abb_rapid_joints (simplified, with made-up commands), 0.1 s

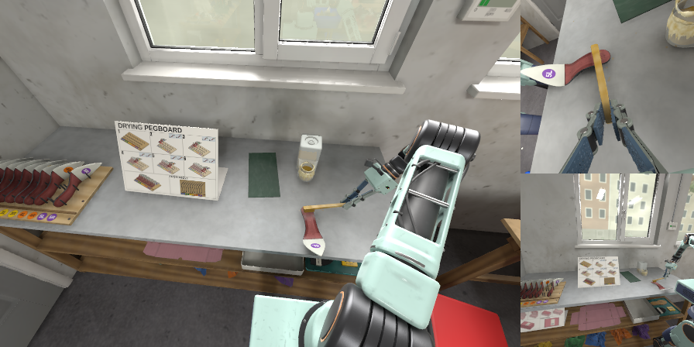R joints 28 72 -5 63 27 82 40, 497 -152 51, -25 60 -76, 97 17 -19, 13. Torso joints 409. Base. Head 6 49. Camera -2 143 762, 66 7 -75, 10 -99 0
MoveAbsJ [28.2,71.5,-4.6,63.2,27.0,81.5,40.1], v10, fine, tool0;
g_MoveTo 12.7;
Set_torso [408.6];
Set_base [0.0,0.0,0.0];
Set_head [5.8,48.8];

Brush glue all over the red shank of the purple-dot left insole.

MoveAbsJ [29.0,68.1,-4.7,70.6,26.8,78.0,37.1], v300, fine, tool0;
g_MoveTo 9.0;
Set_base [0.0,0.1,0.0];
Set_head [5.6,48.7];
